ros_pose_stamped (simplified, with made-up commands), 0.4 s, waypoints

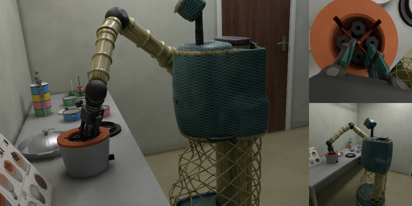R 666 216 164, 22 -39 -89, -87 -49 0, 35. Base. Camera 686 1503 639, -23 -93 -27, -96 26 -8
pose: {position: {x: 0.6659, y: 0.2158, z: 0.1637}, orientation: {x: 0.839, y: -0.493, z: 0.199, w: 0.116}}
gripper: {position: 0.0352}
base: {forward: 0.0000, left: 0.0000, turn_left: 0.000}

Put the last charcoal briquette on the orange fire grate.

pose: {position: {x: 0.6661, y: 0.2158, z: 0.1615}, orientation: {x: 0.840, y: -0.493, z: 0.195, w: 0.115}}
gripper: {position: 0.0503}
